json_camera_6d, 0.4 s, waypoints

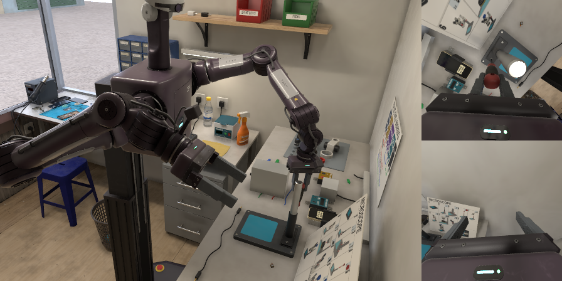R 47 91 645, 84 54 -6, -24 26 -94, 110. L 323 171 1199, -6 90 42, -99 -2 -11, 31. Base. Camera 904, 3 -89 -46
{"right": {"position": [0.047, 0.091, 0.645], "rotation": [0.489, -0.801, -0.345, -0.236, 0.259, -0.936], "gripper": 0.110}, "left": {"position": [0.323, 0.171, 1.199], "rotation": [0.097, 0.426, -0.900, -0.993, -0.016, -0.115], "gripper": 0.031}, "base": [0.000, 0.000, 0.000]}

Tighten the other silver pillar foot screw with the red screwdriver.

{"right": {"position": [0.048, 0.091, 0.646], "rotation": [0.489, -0.802, -0.344, -0.236, 0.258, -0.937], "gripper": 0.110}, "left": {"position": [0.323, 0.173, 1.200], "rotation": [-0.697, 0.266, -0.666, -0.715, -0.330, 0.616], "gripper": 0.022}, "base": [0.000, 0.000, 0.000]}
